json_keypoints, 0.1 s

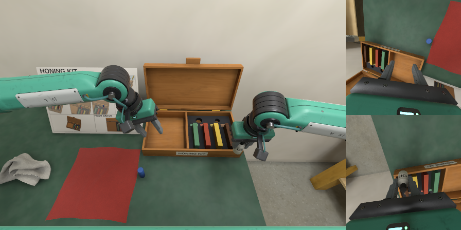R 427 -236 943, 13 -1 -99, 2 100 -1, 28. L 447 70 995, -1 -35 -94, 1 94 -35, 50. Base. Head 0 48. Camera 132 -1 1436, 66 0 -75, 0 -100 0
{"right": {"points": [412.1, -235.1, 1061.8, 426.7, -260.7, 943.0, 427.9, -212.2, 942.6]}, "left": {"points": [448.2, 111.4, 1108.0, 447.6, 102.6, 983.3, 446.7, 36.9, 1007.6]}, "base": [0.0, 0.0, 0.000], "head": [0.000, 0.846]}

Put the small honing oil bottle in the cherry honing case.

{"right": {"points": [463.4, -207.5, 1065.4, 478.6, -230.8, 946.6, 479.7, -187.0, 946.2]}, "left": {"points": [448.7, 111.7, 1107.7, 448.1, 102.8, 983.0, 447.3, 37.2, 1007.4]}, "base": [0.1, 0.1, 0.000]}
